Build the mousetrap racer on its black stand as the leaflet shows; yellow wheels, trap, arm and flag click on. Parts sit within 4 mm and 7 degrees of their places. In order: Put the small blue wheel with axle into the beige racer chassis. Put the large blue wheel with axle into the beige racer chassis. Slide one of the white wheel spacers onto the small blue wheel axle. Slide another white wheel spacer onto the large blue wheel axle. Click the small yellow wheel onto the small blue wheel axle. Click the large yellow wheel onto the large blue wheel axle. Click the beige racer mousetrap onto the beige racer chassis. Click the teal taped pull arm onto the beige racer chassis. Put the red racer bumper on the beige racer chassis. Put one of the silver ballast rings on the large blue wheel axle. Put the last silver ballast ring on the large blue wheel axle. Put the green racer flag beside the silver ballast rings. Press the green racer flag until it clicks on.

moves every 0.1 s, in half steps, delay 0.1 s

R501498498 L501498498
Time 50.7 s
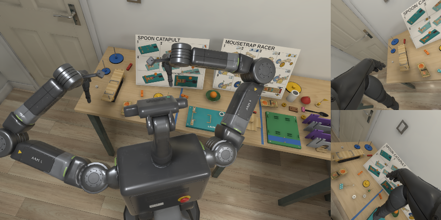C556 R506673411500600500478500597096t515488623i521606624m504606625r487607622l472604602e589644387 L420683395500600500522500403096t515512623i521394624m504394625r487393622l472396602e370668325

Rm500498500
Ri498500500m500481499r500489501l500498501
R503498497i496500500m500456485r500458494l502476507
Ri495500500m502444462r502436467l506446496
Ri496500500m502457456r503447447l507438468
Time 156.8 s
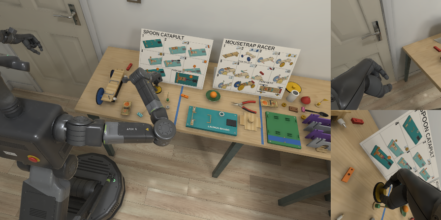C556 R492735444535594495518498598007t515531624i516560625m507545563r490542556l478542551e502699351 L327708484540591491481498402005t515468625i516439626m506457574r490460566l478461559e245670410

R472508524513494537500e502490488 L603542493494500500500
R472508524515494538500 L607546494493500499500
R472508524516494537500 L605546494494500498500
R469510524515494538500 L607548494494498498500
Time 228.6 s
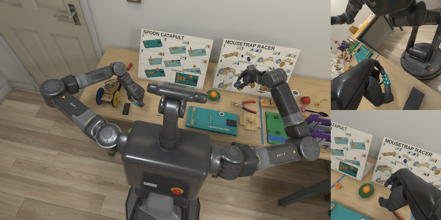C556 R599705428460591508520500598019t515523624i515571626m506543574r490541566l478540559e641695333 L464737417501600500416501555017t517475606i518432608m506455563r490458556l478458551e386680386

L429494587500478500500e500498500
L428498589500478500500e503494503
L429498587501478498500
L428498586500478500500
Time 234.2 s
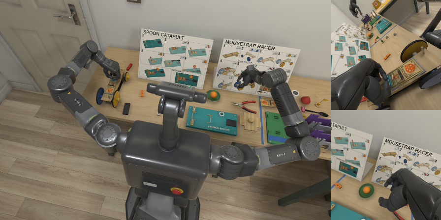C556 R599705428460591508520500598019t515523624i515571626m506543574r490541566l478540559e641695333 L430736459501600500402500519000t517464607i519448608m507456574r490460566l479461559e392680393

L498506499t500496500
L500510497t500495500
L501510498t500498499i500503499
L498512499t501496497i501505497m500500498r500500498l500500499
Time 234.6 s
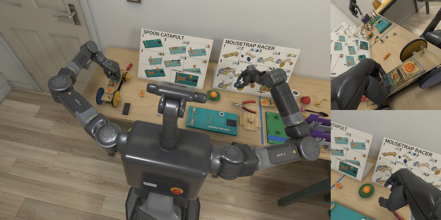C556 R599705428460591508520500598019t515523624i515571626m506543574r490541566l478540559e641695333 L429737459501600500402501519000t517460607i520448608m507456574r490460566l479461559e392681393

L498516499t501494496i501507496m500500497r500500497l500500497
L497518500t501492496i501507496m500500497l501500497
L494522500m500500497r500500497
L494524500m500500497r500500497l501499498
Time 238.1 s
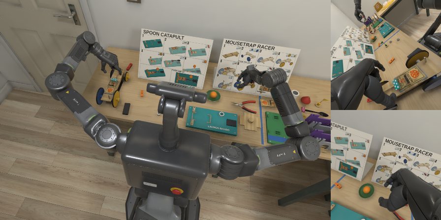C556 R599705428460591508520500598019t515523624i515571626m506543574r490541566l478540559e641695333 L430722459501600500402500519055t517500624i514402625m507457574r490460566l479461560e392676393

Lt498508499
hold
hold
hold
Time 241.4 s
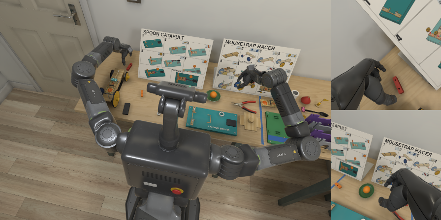C556 R599705427460591508520500598019t515523624i515571626m506543574r490541566l478540559e641695333 L444738505500600501464500407050t515498625i515409626m506457574r490460566l478461560e413675409

L505540497500498500500
L507558495
L504560495
L501552496
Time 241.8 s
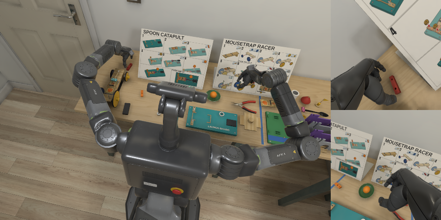C556 R599705428460591508520500598019t515523624i515571626m506543574r490541566l478540559e641695333 L445745504500600500465500406050t515498625i515409626m506457574r490460566l478461560e414677410

L500538497500500500500
L500518497
hold
hold
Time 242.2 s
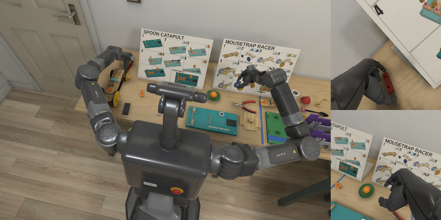C556 R599705428460591508520500598019t515523624i515571626m506543574r490541566l478540559e641695333 L445754504500600500465500406050t515498625i515409626m506457574r490460566l478461560e415682410

L498498499
hold
Lt500495500i500505500
Lt500490500i500510500
Lt500489500i500511500
Lt500490500i500511500
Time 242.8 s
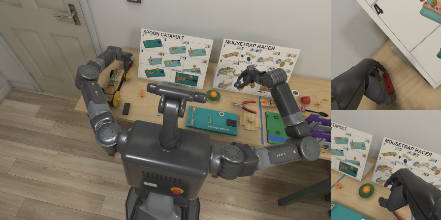C556 R599705428460591508520500598019t515523624i515571626m506543574r490541566l478540559e641695333 L445754504500600500465500406044t515494625i515412626m506457574r490460566l478461560e415682410

Lt500499500i500502500
Lt500495500i500506500m500500498r500500498l501500498
Lt501491499i501510499m500500497r500500497
Lt501490499m500500497l501500497
L500490497t501488499i501512499m500500497r500500497l501500497
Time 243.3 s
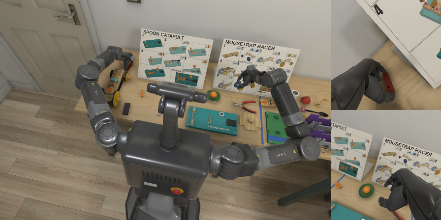C556 R599705428460591508520500598019t515523624i515571626m506543574r490541566l478540559e641695333 L445754504500600500465500406037t515489625i515418625m506457572r490460564l479461558e415682410

L500472497t500488499i501512499m500500497r500500497
L500446500m500500497r500500497l501500497
L500424500m500500497r500500497e498462496
L500422497e498458496
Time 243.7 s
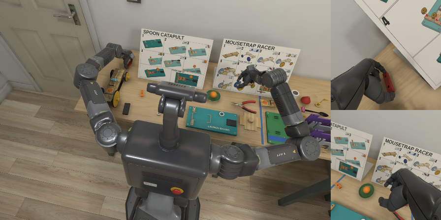C556 R599705428460591508520500598019t515523624i515571626m506543574r490541566l478540559e641695333 L445747504500600500465500407036t515488624i515418625m506456568r490460561l480461555e414680410

L500436497m500500497r500499497l500500498
L498462496
L498480499t501488499m500500497l500499498
hold
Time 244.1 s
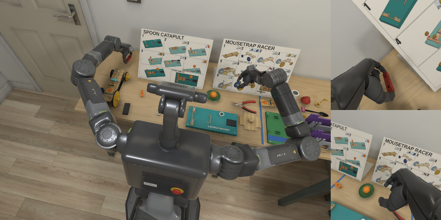C556 R599705428460591508520500598019t515523624i515571626m506543574r490541566l478540559e641695333 L445736504500600500465500406036t515488624i515418625m506456565r491459558l479461553e413673409

Lm500499498r499499499l500499499
hold
L500496497500498500500
L500492494500488500500r500499499l500499499
L496486492500476500500
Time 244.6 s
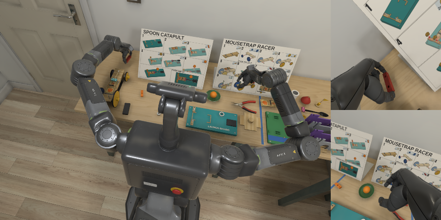C556 R599705428460591508520500598019t515523624i515571626m506543574r490541566l478540559e641695333 L445736504500600500466500406037t515488624i515418625m506455563r490459557l479460552e413673409

L493482489500466500500e492480491
L493478486500462500500e491484492
L494480485500460500500e491486489
L493482484500460500500e495484493
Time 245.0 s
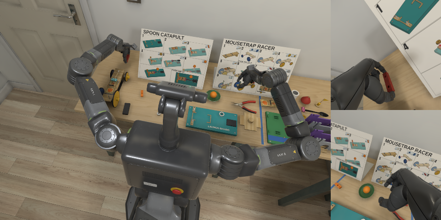C556 R599705427460591508520500598019t515523624i515571626m506543574r490541566l478540559e641695333 L444733502500600500488500401037t515488624i515418625m506455563r490458556l478459551e412669407

L492482485500460500500e498488496
L490486484502460501500e498496499
L491488482502460501500e498500499
L491490482502460501500e502500501
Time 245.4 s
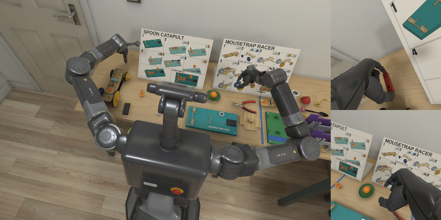C556 R599705428460591508520500598019t515523624i515571626m506543574r490541566l478540559e641695333 L443730499499600501515501401037t515488624i515418625m506455563r490458556l478459551e411666406

L491494479500458500500e503500500
L491498477500458500500e505504504
L490496478500458500500
L488498477500460500500
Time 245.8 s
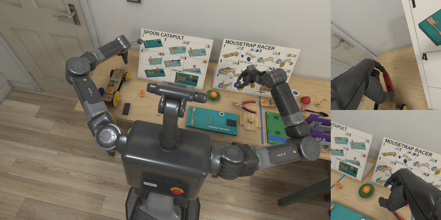C556 R599705428460591508520500598019t515523624i515571626m506543574r490541566l478540559e641695333 L441730495499600501542501409037t515488624i515418625m506455563r490458556l478459551e410666406

L490498478500460500500
L488498477500460500500
L490498478500460500500
L490498478500460500500
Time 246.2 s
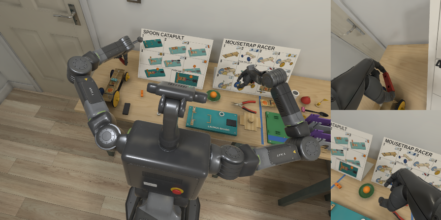C556 R599705428460591508520500598019t515523624i515571626m506543574r490541566l478540559e641695333 L439730491499600501566501425037t515488624i515418625m506455563r490458556l478459551e412666406

L491498477500460500500
L488498477499460502500e519494508
L488498477499460502500e522496511
L490496478502460501500e521496510
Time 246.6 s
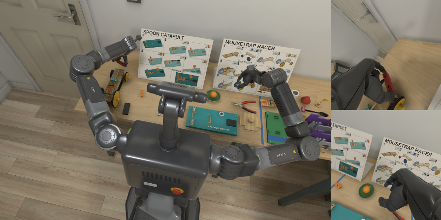C556 R599705428460591508520500598019t515523624i515571626m506543574r490541566l478540559e641695333 L437730487499600500584501446037t515488624i515418625m506455563r490458556l478459551e415665408

L490498478500460500500
L488498477500462500500
L488500480499466502500
L492498485499472502500
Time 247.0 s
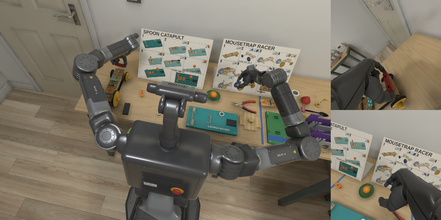C556 R599705428460591508520500598019t515523624i515571626m506543574r490541566l478540559e641695333 L435730483498600501595502470037t515488624i515418625m506455563r490458556l478459551e418665409

L495498491500482500500
hold
hold
hold
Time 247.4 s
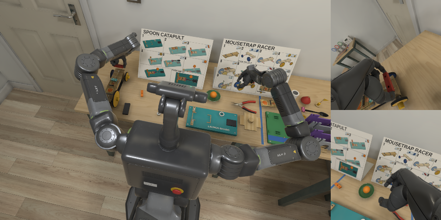C556 R599705428460591508520500598019t515523624i515571626m506543574r490541566l478540559e641695333 L434730482498600500598502480037t515488624i515418625m506455563r490458556l478459551e419666410

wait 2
L500510500
L499522502500498500500
L497526500
L498518499
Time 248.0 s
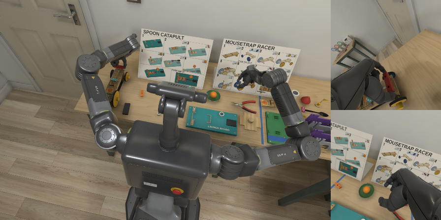C556 R599705428460591508520500598019t515523624i515571626m506543574r490541566l478540559e641695333 L434732482498600500598502481037t515488624i515418625m506455563r490458556l478459551e420667411

L500512497
L500508497
hold
L498500499
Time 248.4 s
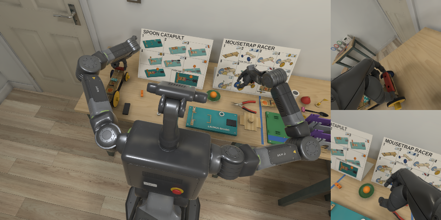C556 R599705428460591508520500598019t515523624i515571626m506543574r490541566l478540559e641695333 L434735482498600500598502481037t515488624i515418625m506455563r490458556l478459551e420669411

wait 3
L500504497
L500508497
hold
L498500499
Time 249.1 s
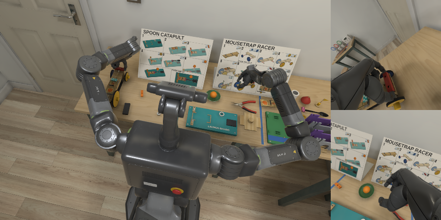C556 R599705428460591508520500598019t515523624i515571626m506543574r490541566l478540559e641695333 L434736482498600500598502481037t515488624i515418625m506455563r490458556l478459551e420669411

hold
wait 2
Lt501491499i500509499r500499500
Lt500497500i500503500
Lt500501500i500499500r500501500
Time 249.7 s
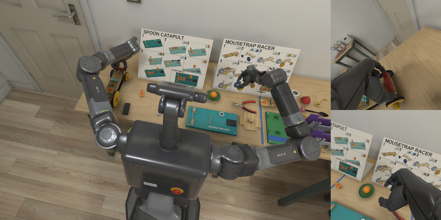C556 R599705428460591508520500598019t515523624i515571626m506543574r490541566l478540559e641695333 L434737482498600500598502481037t515489624i515418625m506455563r490457556l478459551e420669411

Lt500501500r500501500
Lt500502500i500498500
Lt500502500i500498500
Lt500504500i500496500
Lt500503500m500501502r500500502l500501501
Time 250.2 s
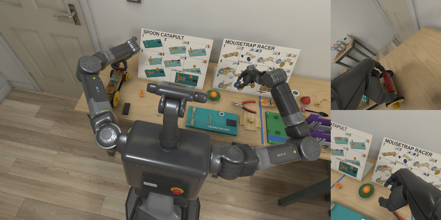C556 R599705428460591508520500598019t515523624i515571626m506543574r490541566l478540559e641695333 L434737482498600500598502481040t515491624i515416625m506455563r490458556l478459551e420669411

Li500498500m500501506r500500504l501503503
Lm500501508r500501503l500502505
L498496499m500501507r500501506
L498482499m500500505l500500503e501486496
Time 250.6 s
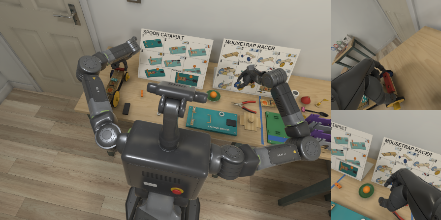C556 R599705428460591508520500598019t515523624i515571626m506543574r490541566l478540559e641695333 L434737482498600500598502481044t515494624i515413625m506457568r490459559l479461554e420669411

L498464499m500500503r500501504l500499503
L500440497m500499502r500500502l500499503
L500426497r500500502l501500502
L498428499m500500501
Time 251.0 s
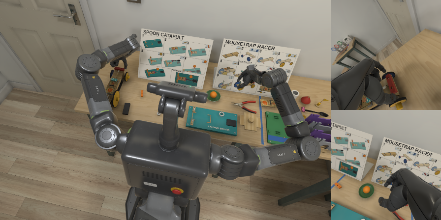C556 R599705428460591508520500598019t515523624i515571626m506543574r490541566l478540559e641695333 L434731482498600500598502481044t515494624i515413625m506457573r490460564l478460558e420666410

L498446499l501500501
L498470499l500500501
hold
hold
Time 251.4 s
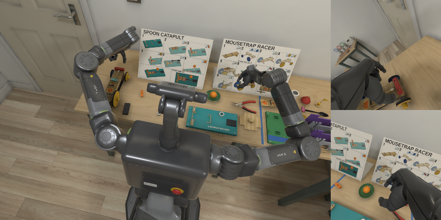C556 R599705427460591508520500598019t515523624i515571626m506543574r490541566l478540559e641695333 L434720482498600500598502481044t515494624i515413625m506457574r490460566l479461559e420662409

hold
L500498497i500499500
Lt500504500i500494500
Lt500511500i500488500
Lt500516499i500484499
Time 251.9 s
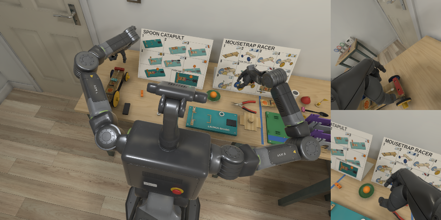C556 R599705428460591508520500598019t515523624i515571626m506543574r490541566l478540559e641695333 L434720482498600500598502481048t515496624i515409625m506457574r490460566l479461560e420662409

Lt500514498i500488498
hold
hold
Li500499500
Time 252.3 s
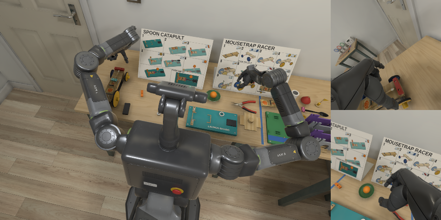C556 R599705428460591508520500598019t515523624i515571626m506543574r490541566l478540559e641695333 L434720482498600500598502481070t515511623i515395624m506457574r490460566l479461560e420662409

Lt500501500
hold
hold
L513502485500506500500t500488502i500505502
L529508469498514499500t500484501i500511502e488488490
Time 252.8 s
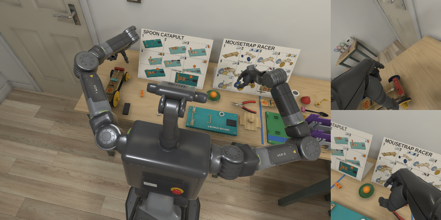C556 R599705428460591508520500598019t515523624i515571626m506543574r490541566l478540559e641695333 L434720482498600500598502481072t515513623i515394624m506457574r490460566l479461560e420662409

L550512450500524497500t500484498i500511502
L563516438501528498500t500488492i500512498
L573520428501532498500t500488485i500510493
L576522425498534499500t501490485i500510488
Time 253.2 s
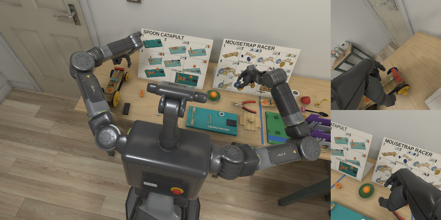C556 R599705428460591508520500598019t515523624i515571626m506543574r490541566l478540559e641695333 L443722474499600501595502468047t515494622i515407626m506457574r490460566l479461560e416660407

L576522425498536499500t501489489i501511484e498492496
L575522427498534499500t500495495i501510488
L577522424498534499500t500497498i501510493
L577522424498534499500t500496500i500503499
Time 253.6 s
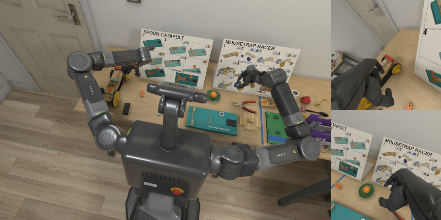C556 R599705428460591508520500598019t515523624i515571626m506543574r490541566l478540559e641695333 L458727460499600501584501446027t516481607i516423609m506457574r490460566l479461560e415659406

L576522425498534499500t500499500
L576522425498534499500t500497500i500502500m500500499l500500499e532498514
L573522428498534499500t500501500i500502500m500499500l501500500e540494515
L568520432498532499500i500502499
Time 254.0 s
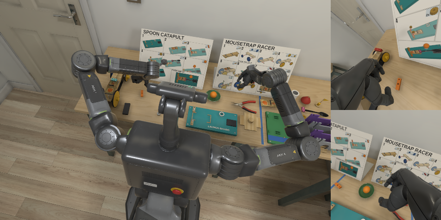C556 R599705428460591508520500598019t515523624i515571626m506543574r490541566l478540559e641695333 L474732445499600500570501428023t516479606i516426608m506457574r490460566l479461559e419659408

L554516446498526499500t501498500i501504499m500500499r500500499l500500499
L536512460498518499500t500499500i500501500m500501500r500500501l500500501
L518504481t500497499i500503499m500500499r500500499l500500499
Lt500499500i499498501m500500501r500500501l500500501
